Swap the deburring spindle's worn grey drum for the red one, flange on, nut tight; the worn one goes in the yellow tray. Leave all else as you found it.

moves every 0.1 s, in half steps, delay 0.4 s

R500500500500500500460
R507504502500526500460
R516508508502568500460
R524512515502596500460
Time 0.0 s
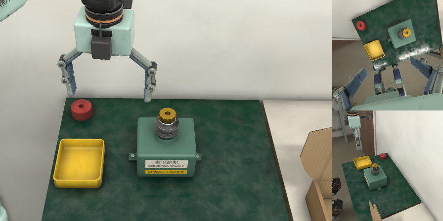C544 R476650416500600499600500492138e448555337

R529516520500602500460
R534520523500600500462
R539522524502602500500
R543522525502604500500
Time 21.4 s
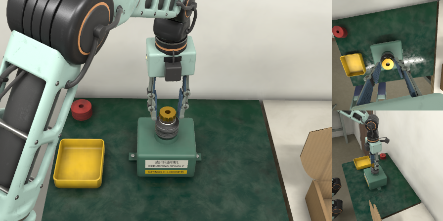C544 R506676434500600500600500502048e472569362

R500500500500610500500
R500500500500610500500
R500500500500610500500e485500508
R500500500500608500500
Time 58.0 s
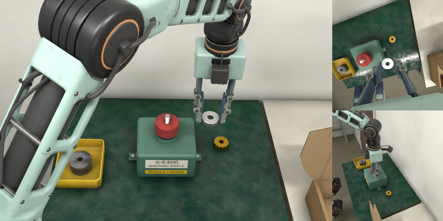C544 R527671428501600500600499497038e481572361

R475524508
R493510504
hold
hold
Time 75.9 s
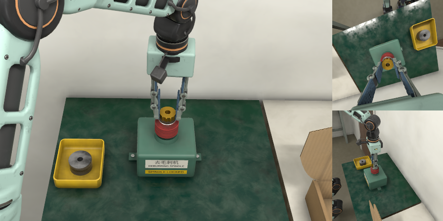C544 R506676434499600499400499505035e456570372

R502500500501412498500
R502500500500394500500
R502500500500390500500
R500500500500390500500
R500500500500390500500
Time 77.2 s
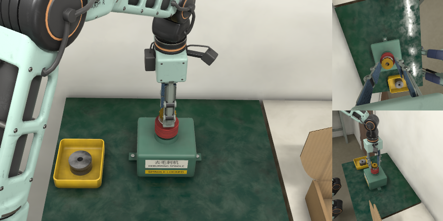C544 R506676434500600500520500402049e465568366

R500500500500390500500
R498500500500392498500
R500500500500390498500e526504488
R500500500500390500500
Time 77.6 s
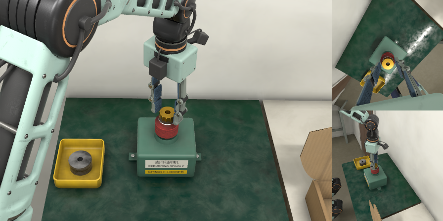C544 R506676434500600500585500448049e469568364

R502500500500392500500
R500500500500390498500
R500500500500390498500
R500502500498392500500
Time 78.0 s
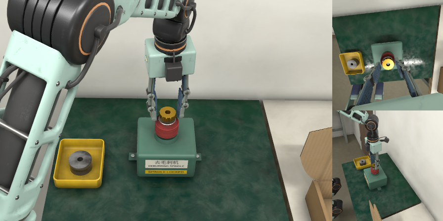C544 R506676434500600500596500529049e474569361

R500502500498392500500
R500500500500392500500
R500500498500392500500
R500500500500398500471
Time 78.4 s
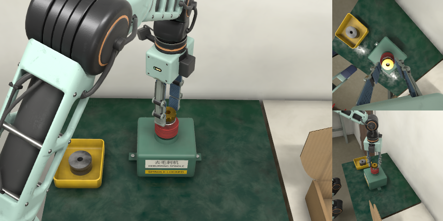C544 R506676434500600500543499590049e478569359

R500500500500434500500
R500500500500472500500
hold
hold
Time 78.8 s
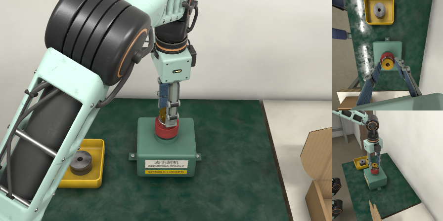C544 R506676434500600500463500593049e484571356

hold
hold
hold
R500500500500546500500
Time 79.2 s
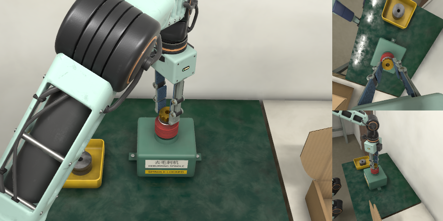C544 R506676434500600500436500577035e486572356

R500500500500594500500
R500500500500610500500
R500500500502608500500
R500500500502610500500
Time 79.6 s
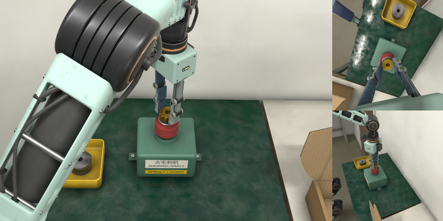C544 R506676434500600500437500577035e486572356

R500500500502612500500e483494506
R500500500502612500500
R500500498502610500500
R500500498502610500500
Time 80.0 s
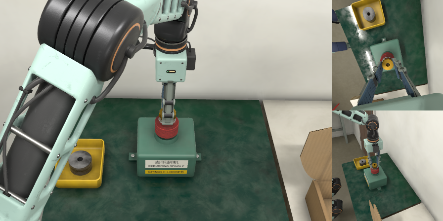C544 R506676434500600500507500600035e480570358

R500500498502612500500
R500500498500610500500
R500500498500610500500
R499500496500610500500
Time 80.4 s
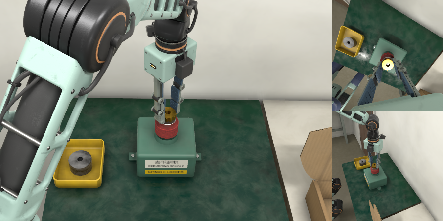C544 R506676434500600500579500561035e476569360

R497500497500610500500
R497500497502610500500
R497500497502610500500
R498500499500610502500
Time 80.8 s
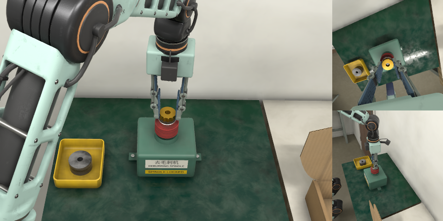C544 R506676434500600500598500482035e471569363

R498500499500610502500
R496500499502610501500
R496500499502610501500
R496500499502612501500
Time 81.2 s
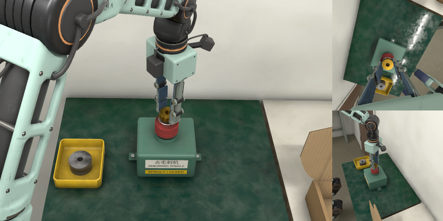C544 R506676434501600500552500415035e467568365

R496500499502610501500
R496500501502610500500e485500506
R496500501502610500500
R498500500502610500500
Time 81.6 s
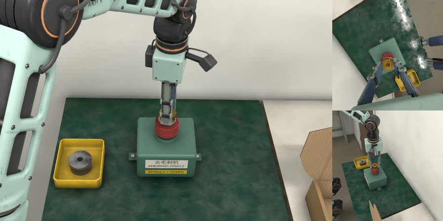C544 R506676434500600499472499404035e462569368

R498500500502600500500
R498500500502562500500
R499500502502522500500
hold
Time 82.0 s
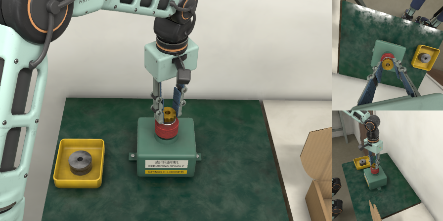C544 R506676434500600499410499457035e459569371

hold
R499500502502498500514
R499500502502488500500
R500500500502450500500
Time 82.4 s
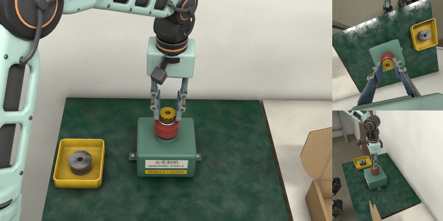C544 R506677434500600499400500505035e456570372

R501500498500410500500
R502500500500392498500
R500500500500390498500
R500500500500392500500
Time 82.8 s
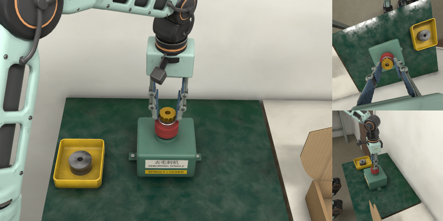C544 R506677434500600500400500501046e456570372

R500500500500392500500
R500500500500390500500
R500498500500390500500
R500500500500390500500
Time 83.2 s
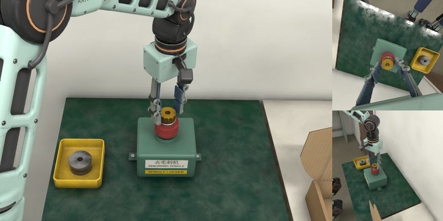C544 R506677434500600500426500433049e459569369

R500500500500392500500
R500500500498392499500
R500500500500392498500
R500502500500390500500
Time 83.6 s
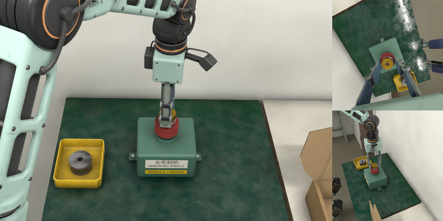C544 R506676434500600500499500400049e464568367

R502500500500392500500
R500500500498392500500
R498500500500390500500e526504488
R500500500500390500500
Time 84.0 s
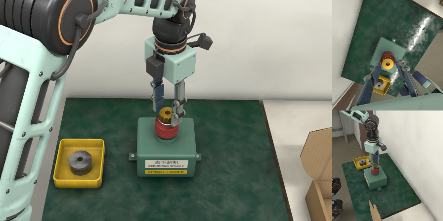C544 R506676434500600500574500432049e468568364

R502500500500390498500
R500500500500392498500
R498500500500392500500
R500500500500392500500
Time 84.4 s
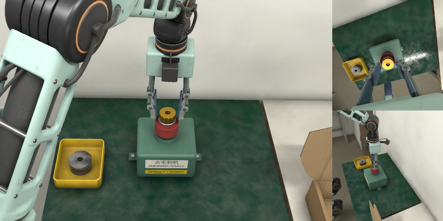C544 R506677434500600500600500508049e473569362

R500500500500392500500
R500500500500390500500
R500500500500390498500
R500500500500390498500e530510487
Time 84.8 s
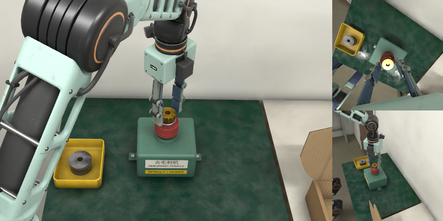C544 R506676434500600500561500579049e477569359

R500502500500398500471
R502500500500436500500
R500500500500474500500
hold
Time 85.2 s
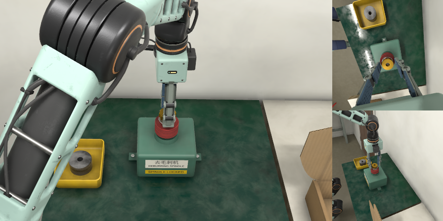C544 R506676434500600500483500598049e482571357

hold
hold
hold
hold
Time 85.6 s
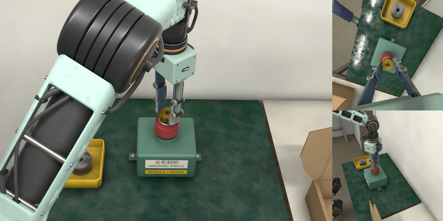C544 R506676434500600500437500578036e486572355

R500502500500546500500
R500502500500592500500
R500502500500608502500
R500502500500610502500
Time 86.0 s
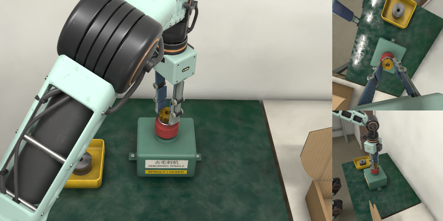C544 R506676434500600500437500578035e486572355

R500500500500612502500
R500500500500610500500
R500500500500610500500
R500500498502612500500
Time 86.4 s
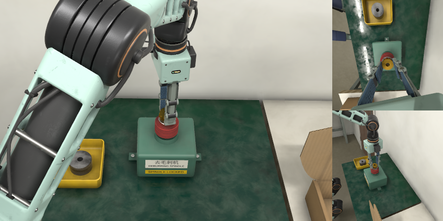C544 R506676434500600500486500599035e482571357

R500500498502610500500
R500500498502610500500
R500500498500610500500
R500500498500610500500
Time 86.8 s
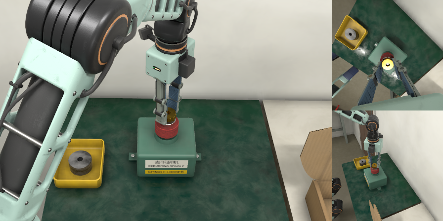C544 R506676434500600500565500576035e477570360

R500500498502608500500
R498500499502610501500
R498500499502610501500e487498505
R498500499500612502500
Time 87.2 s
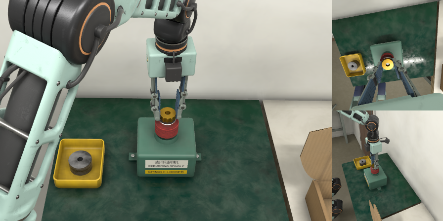C544 R506677434500600500600500502035e472569363

R498500499500610502500
R498500499502610501500
R498500499502610501500
R498500499502610501500
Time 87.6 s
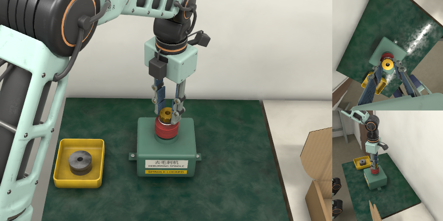C544 R506677434500600500569500428035e468568365

R498500499502610501500
R498500499502610500500
R498500500502610500500
R498500500502610500500
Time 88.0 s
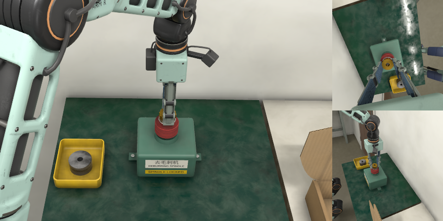C544 R506677434500600499493499400035e464569368

R498500500502610500500
R498500500502602500500
R498500500502564500500
hold
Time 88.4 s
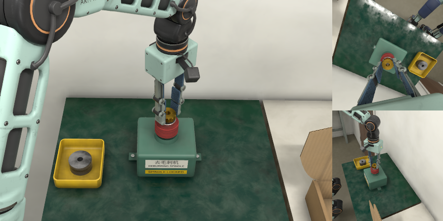C544 R506677434500600499421499439035e459569370

hold
hold
R498500500502498500514
R498500500502488500500
